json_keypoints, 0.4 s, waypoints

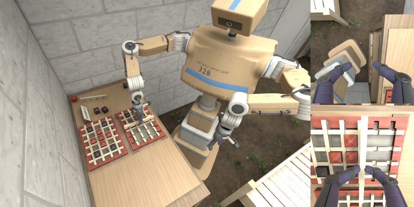R 405 -318 904, 0 1 -100, 54 84 1, 6, tips 0 -11 145, 0 11 146. L 368 143 977, 0 0 -100, 88 -47 0, 45, tips 0 31 146, 0 -31 146. Base. Camera 879 82 1718, -59 -35 -73, -53 85 1
{"right": {"points": [404.7, -320.0, 1024.2, 398.0, -329.4, 904.0, 411.8, -307.6, 904.3], "thumb": [0.0, -11.2, 145.0], "index": [0.0, 11.3, 145.6]}, "left": {"points": [367.9, 142.9, 1097.0, 396.4, 127.9, 976.9, 338.8, 158.9, 977.2], "thumb": [0.0, 31.4, 145.7], "index": [0.0, -30.7, 146.4]}, "base": [0.0, 0.0, 0.000]}

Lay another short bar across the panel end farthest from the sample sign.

{"right": {"points": [436.9, -247.7, 1008.5, 432.1, -254.4, 888.4, 442.8, -237.5, 888.7], "thumb": [0.0, 6.4, 136.0], "index": [0.0, -14.7, 131.6]}, "left": {"points": [367.7, 142.7, 1097.0, 396.1, 127.6, 976.9, 338.7, 158.5, 977.1], "thumb": [0.0, 31.5, 145.8], "index": [0.0, -30.9, 146.1]}, "base": [0.1, 0.0, 0.001]}
